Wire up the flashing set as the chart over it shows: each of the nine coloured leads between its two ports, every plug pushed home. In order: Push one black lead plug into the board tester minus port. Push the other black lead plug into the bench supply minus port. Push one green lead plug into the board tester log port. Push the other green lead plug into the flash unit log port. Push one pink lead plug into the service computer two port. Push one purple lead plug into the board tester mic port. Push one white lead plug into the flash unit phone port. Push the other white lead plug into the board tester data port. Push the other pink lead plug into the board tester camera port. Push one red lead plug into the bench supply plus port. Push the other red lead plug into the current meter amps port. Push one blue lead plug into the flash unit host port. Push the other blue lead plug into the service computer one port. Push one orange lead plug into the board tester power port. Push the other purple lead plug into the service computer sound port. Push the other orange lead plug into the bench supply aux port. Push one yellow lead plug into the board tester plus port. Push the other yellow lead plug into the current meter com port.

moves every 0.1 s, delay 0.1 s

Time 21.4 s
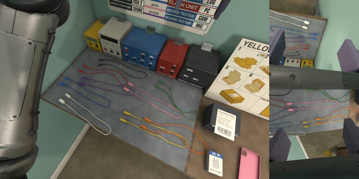C561 R546546339500600500590500457094e559517260 L386556281500600500410500543094e461523312

hold
R500499500 L500499500
R500495500e500495500 L500495500e500495500
R500489500e500489500 L500489500e500489500
R500484500e501483500 L500484500e500484500
R500480501e500481500 L500480500e500481500
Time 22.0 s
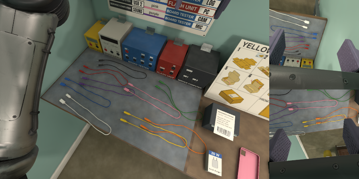C561 R546546339500600500590500457094e559516260 L386556281500600500410500543094e461521312

R500476500e498479501 L500476500e500478500
R500473500e497479501 L500474500e500477499
R500476500e498479500 L500476500e500477499
R500479500e500479500 L500479500e500478500
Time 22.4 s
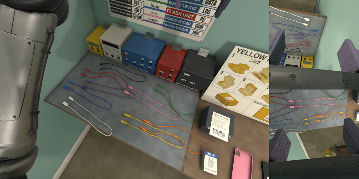C561 R546545339500600500590500457094e558517260 L386554281500600500410500543094e461522311

R500480500e500479500 L500480500e500479500
R500479500e500479500 L500479500e500479500
R500478500e499479500 L500478500e500479500
R500479500e500479500 L500479500e500479500
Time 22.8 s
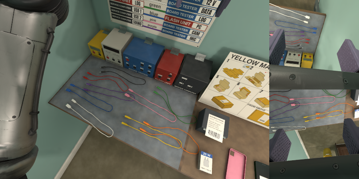C561 R546545339500600500590500457094e558517260 L386554281500600500410500543094e461522311

R500479500e500479500 L500479500e500479500
R500480500e501479500 L500480500e500479500
R500479500e500479500 L500479500e500479500
R500480500e500479500 L500480500e500479500
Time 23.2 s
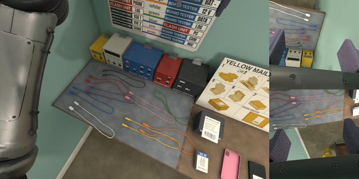C561 R546544339500600500590500457094e558517260 L386554281500600500410500543094e461522311

R500479500e500479500 L500479500e500479500
R500479500e500479500 L500479500e500479500
R500479500e500479500 L500479500e500479500
R500479500e500480500 L500479500e500479500
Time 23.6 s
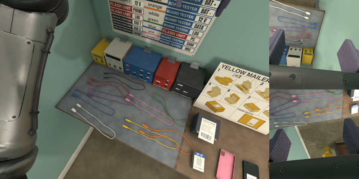C561 R546544339500600500590500457094e558517260 L386554281500600500410500543094e461522311

R500480500e501480500 L500480500e500480500
R500480500e500479500 L500480501e500480500
R500480500e500479500 L500481500e500480501
R500480500e501479500 L500480500e500480501
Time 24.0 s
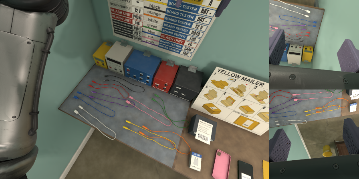C561 R546545339500600500590500457094e558517260 L386554281500600500410500543094e461522311

R500483500e502479500 L500482500e500481501
R500487500e503480499 L500486500e500483501
R500492500e502487499 L500492500e500489501
hold
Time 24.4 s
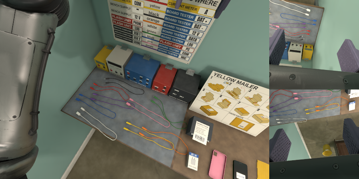C561 R546546339500600500590500457094e559516260 L386556281500600500410500543094e461522312

hold
hold
hold
R500499500
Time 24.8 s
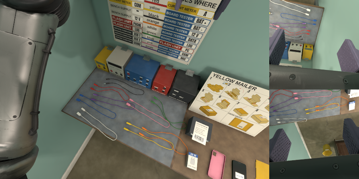C561 R546546339500600500590500457094e559517260 L386556281500600500410500543094e461523312

B500500498
B500497489
L500500500 B500494475
B500490459
B500486445
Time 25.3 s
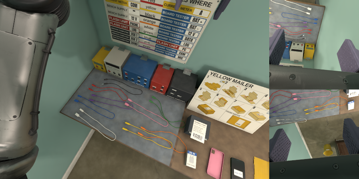C561 R546546339500600500590500457094e559517260 L386556281500600500410500543094e461523312

B501484435
B502483430
B503482429
B504483431
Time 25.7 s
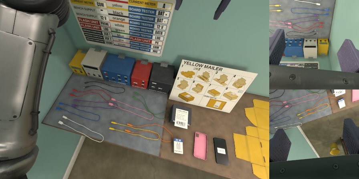C561 R546546339500600500590500457094e559517260 L386556281500600500410500543094e461523312

B504485438
B504488448
B503491462
B502495477
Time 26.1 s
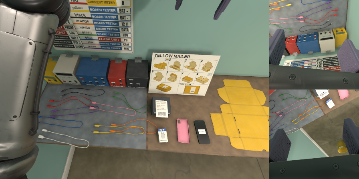C561 R546546339500600500590500457094e559517260 L386556281500600500410500543094e461523312

hold
hold
hold
hold
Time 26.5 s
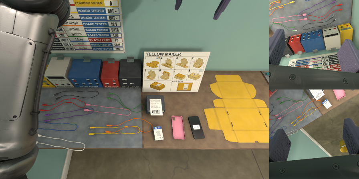C561 R546546339500600500590500457094e559517260 L386556281500600500410500543094e461523312

hold
hold
hold
hold
hold
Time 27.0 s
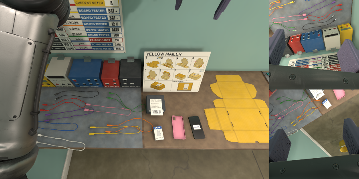C561 R546546339500600500590500457094e559517260 L386556281500600500410500543094e461523312

L499501498498500500500
L498502497496500501500
L498503495495501501500
L498503494494501501500
L497504492493501501500e495512507
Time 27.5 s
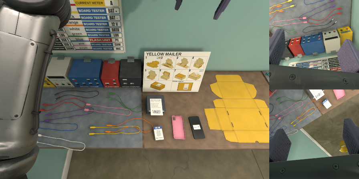C561 R546546339500600500590500457094e559517260 L385557280499600495410501543094e460524313

L496504491491501501500e494516509
L496504489489501501500e494517509
L496503487487501501500e494518509
L495503486486501501500e493520510
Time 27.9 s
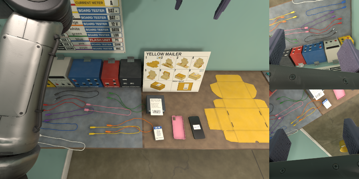C561 R546546339500600500590500457094e559517260 L384558276498598483410506544094e459530316

L494502485485502501500e491523510
L495501483483502500500e491525510
L495499481482502500500e489527510
L495497481481502500500e488530510
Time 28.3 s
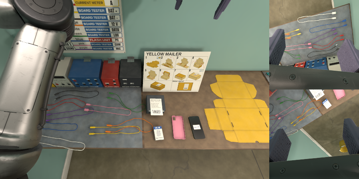C561 R546546339500600500590500457094e559517260 L382559270496592462411515544094e455539320

L495495480480501499500e487532510
L496492480478501498500e485533508
L496489480477501498500e483536507
L497486480476500497500e483537506
